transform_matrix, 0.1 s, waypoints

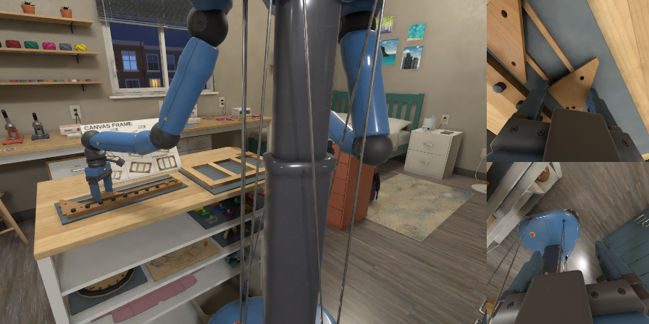R 235 -205 115, 0 0 -100, 0 -100 0, 94. L 276 666 30, 0 0 -100, 98 -18 0, 71. Base. Camera -722 209 472, 94 -11 -31, -11 -99 -1
right matrix: 1.000 -0.003 -0.002 0.235 -0.003 -1.000 -0.001 -0.205 -0.002 0.001 -1.000 0.115; gripper: 0.094
left matrix: 0.180 0.984 0.001 0.276 0.984 -0.180 0.003 0.666 0.003 0.001 -1.000 0.030; gripper: 0.071
base: 0.000 0.000 0.000

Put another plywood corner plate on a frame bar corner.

right matrix: 1.000 -0.005 -0.001 0.235 -0.005 -1.000 0.000 -0.205 -0.001 0.000 -1.000 0.115
left matrix: 0.180 0.984 -0.004 0.276 0.984 -0.180 0.001 0.666 0.000 -0.004 -1.000 0.031; gripper: 0.061
base: 0.000 -0.001 0.000
